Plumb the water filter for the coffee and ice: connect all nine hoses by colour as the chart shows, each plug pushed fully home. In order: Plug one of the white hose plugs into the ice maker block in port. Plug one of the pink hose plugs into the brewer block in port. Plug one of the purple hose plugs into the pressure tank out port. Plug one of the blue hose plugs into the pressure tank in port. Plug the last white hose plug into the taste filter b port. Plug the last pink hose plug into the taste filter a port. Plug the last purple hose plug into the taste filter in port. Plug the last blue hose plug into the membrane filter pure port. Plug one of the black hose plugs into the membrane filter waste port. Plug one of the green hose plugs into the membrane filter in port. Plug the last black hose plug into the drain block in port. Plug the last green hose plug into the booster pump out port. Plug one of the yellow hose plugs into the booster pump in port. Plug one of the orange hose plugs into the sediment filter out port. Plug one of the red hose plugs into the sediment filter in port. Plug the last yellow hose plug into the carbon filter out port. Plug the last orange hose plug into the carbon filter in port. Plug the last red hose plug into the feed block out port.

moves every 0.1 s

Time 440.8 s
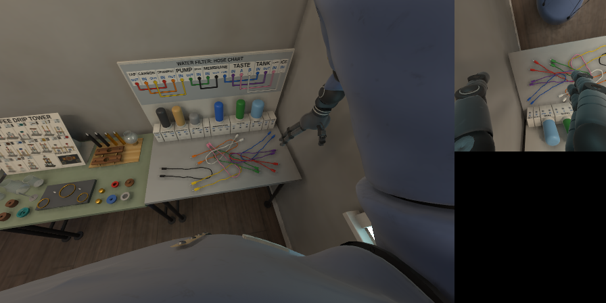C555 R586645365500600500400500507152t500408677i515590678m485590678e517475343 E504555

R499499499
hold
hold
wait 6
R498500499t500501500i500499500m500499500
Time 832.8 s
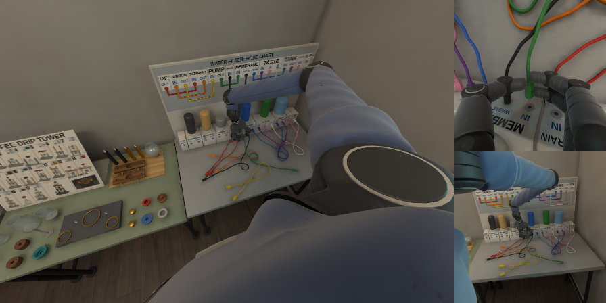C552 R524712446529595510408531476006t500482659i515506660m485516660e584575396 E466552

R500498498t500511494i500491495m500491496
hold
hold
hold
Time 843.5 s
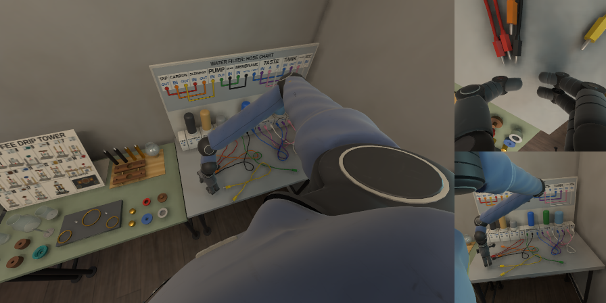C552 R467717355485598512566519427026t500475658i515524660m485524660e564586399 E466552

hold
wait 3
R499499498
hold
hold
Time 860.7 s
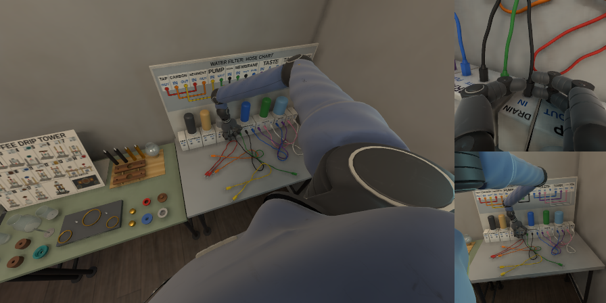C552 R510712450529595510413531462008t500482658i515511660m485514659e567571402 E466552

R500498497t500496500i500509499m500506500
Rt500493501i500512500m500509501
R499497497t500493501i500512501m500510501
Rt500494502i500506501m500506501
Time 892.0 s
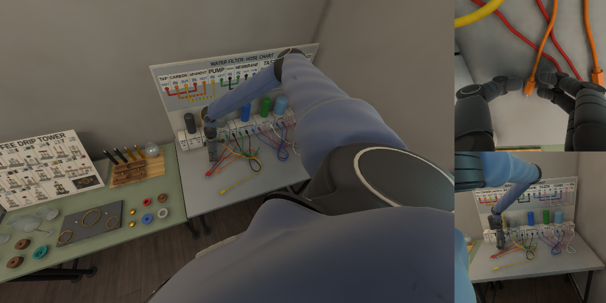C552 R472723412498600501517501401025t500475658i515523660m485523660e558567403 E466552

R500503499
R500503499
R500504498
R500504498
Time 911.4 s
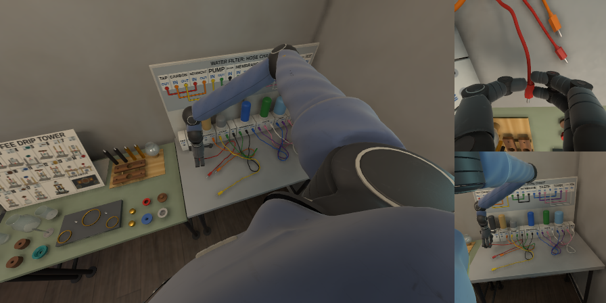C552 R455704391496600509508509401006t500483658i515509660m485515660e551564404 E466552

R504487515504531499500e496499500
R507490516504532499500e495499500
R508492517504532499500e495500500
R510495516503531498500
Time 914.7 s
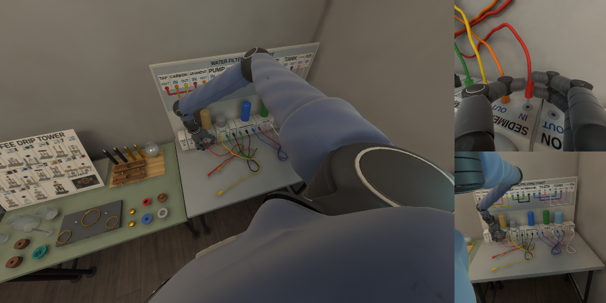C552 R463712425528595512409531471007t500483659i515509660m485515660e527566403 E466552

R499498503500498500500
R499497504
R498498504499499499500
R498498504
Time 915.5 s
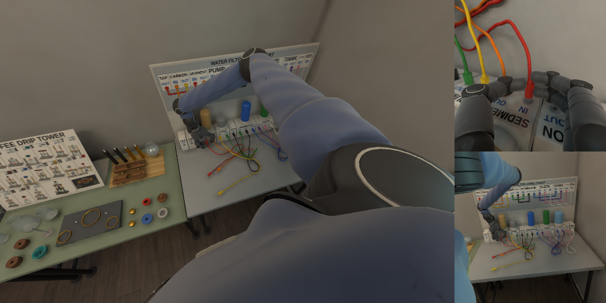C552 R462712429529595511410531468007t500483659i515509660m485515660e525566403 E466552

R497498506501501500500t500514492i500489494m500489495
R497498506t500515491i500487493m500488494
R497498506500501500500
R497498507501501501500
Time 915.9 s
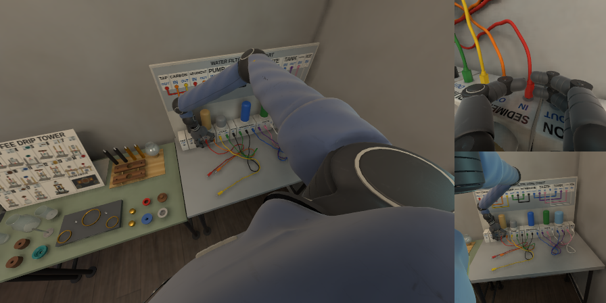C552 R461712432529595511410531469007t500483659i515509660m485515660e524567403 E466552

R496498508503501501500
R496498509503502501500
R497498506
hold
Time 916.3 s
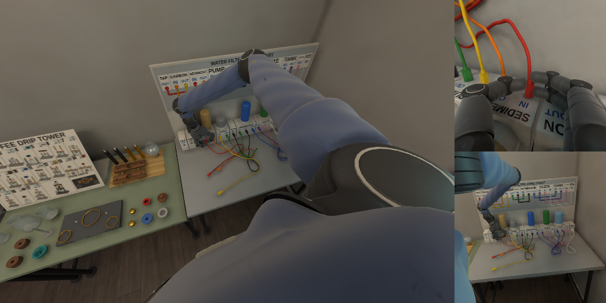C552 R461712433528595514409531471007t500483659i515509660m485515660e524567403 E466552

hold
R497498507
R497498507501501500500
hold
R496498508
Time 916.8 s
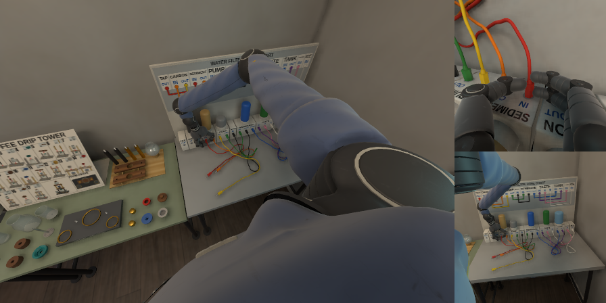C552 R461712434528595515409531471007t500483659i515509660m485515660e524567403 E466552

hold
hold
R499498501t500513492i500490494m500490495
R501498496t500505496i500500497m500497497e501498500
R501498496t500496500i500511500m500505500
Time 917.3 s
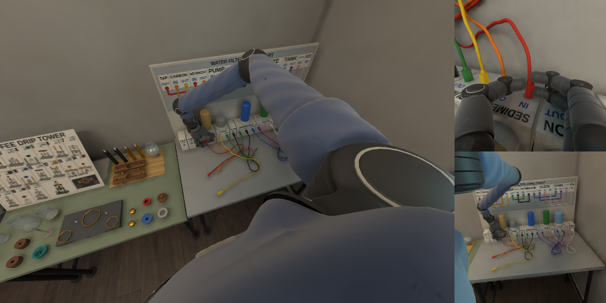C552 R461712433528595515409531472007t500482659i515509660m485515660e524567403 E466552

R500497496t500492501i500513500m500508500
Rt500492502i500514501m500509501
Rt500494500i500507500
R500497498t500499499m500502500
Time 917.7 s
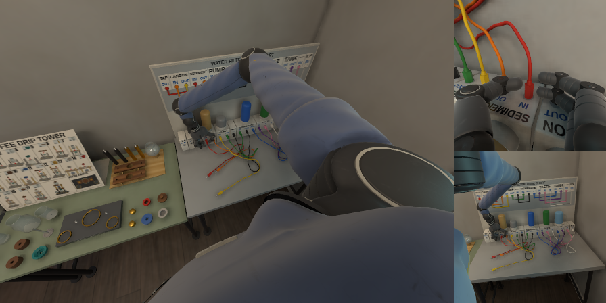C552 R461712431528595515409531472027t500474659i515524660m485524660e525566403 E466552

R500496497
R499487490
R499476481500499500500
R505473466500494501500
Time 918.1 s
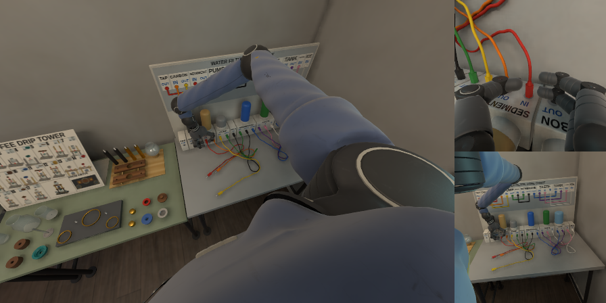C552 R461708428528595515409531472026t500475658i515524660m485524660e527563403 E466552

R511476452499489502500e525482504
R516484448498480502500
R516491450497472502500
R517497452497469503500
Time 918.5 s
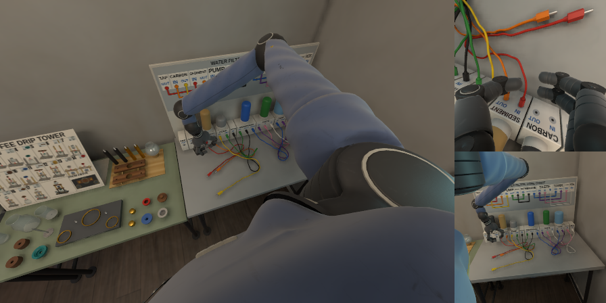C552 R467699407519596520421527446026t500475658i515524660m485524660e540556405 E466552

R516500453496468503500e534497500
R516500454495468502500e531497499
R516500455495468502500e532498498
R516500454495468501500e533502499
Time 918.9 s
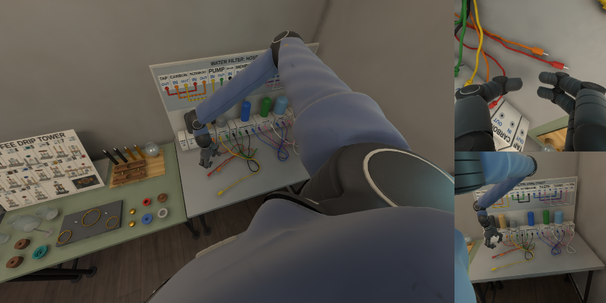C552 R474700387505598521456521413026t500475658i515524660m485524660e553554405 E466552

R516499454495468501500e537513495
R516499455495469501500e540519493
R517500455495469500500
R516500455495468499500
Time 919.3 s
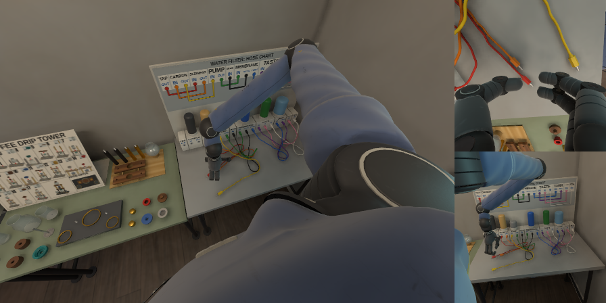C552 R481700366496599514503514401026t500475658i515524660m485524660e566560403 E466552

R514500456495468499500
R514503458495468498500
R512510463495469497500
R508524476495472497500
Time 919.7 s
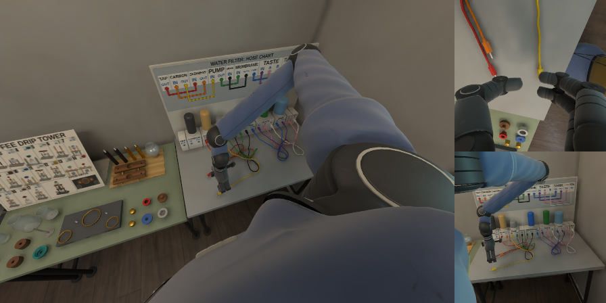C552 R487701350494600506545508411026t500475658i515524660m485524660e569564402 E466552

R504536489496475497500e501525497
R501535496497483498500e502528495
R500525498498492499500e506523495
R500512498
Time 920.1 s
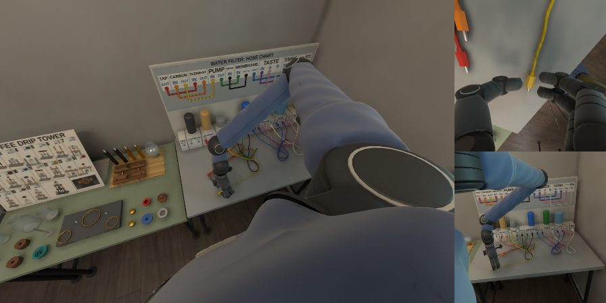C552 R489716345497600499571501430026t500475658i515524660m485524660e568575401 E466552

hold
R500499499501500500500
hold
hold
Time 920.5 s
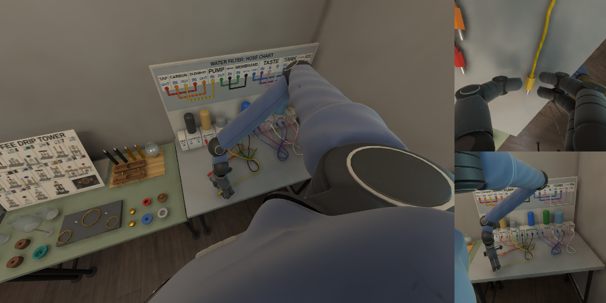C552 R489718346497600499572501431026t500475658i515524660m485524660e568576401 E466552

R499501499500499500500
R500503498499498501500
R500504498
R500504499500498500500
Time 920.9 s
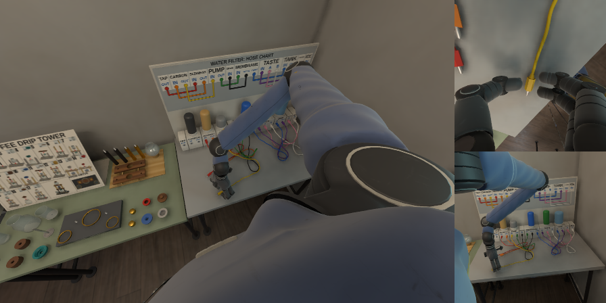C552 R489719345497600498573501432026t500475658i515524660m485524660e569577400 E466552

R500504498500498500500
R500504498499498501500
R500505499
R500504499
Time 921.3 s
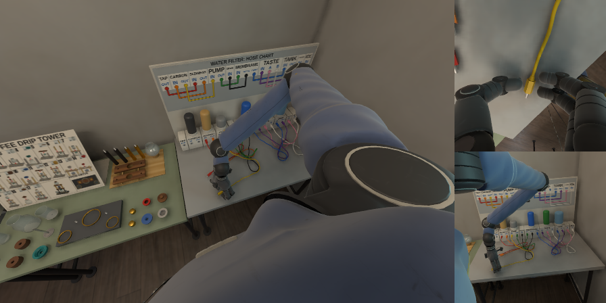C552 R489722345496600497575501434026t500475658i515524660m485524660e570578400 E466552

R500504498
R500504499
R500504499
R499504498
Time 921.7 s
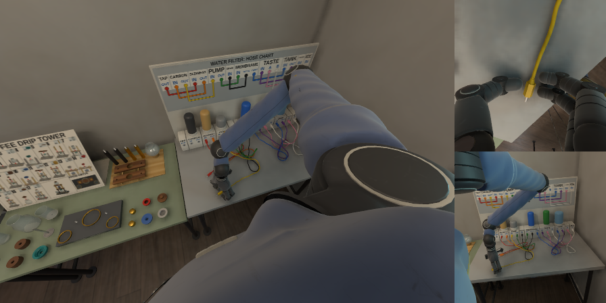C552 R489724345496600497575501434026t500475658i515524659m485524660e569580399 E466552

R499505498i500500501
R500498499
Rt500500501m500500501
hold
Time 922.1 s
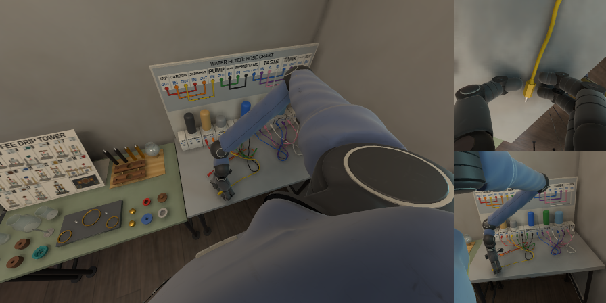C552 R489724345496600497575501434026t500475658i515523660m485524660e569580400 E466552

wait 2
Ri500500501
Rt500505500i500496501m500495500
hold
R499500499i500495500m500495500
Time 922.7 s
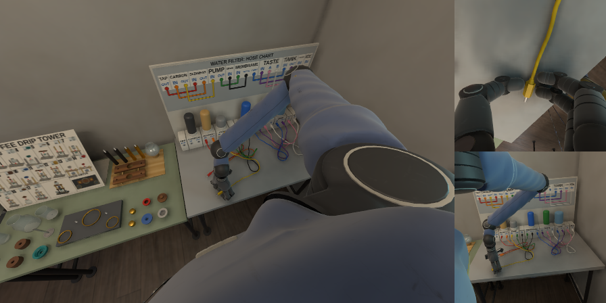C552 R489724345496600497575501434018t500479659i515520660m485520660e569580400 E466552

Rt500503500i500495500m500495500
Rt500503500i500495500m500495500
Rt500503500i500496501m500495500
Rt500499500i500496501m500499500
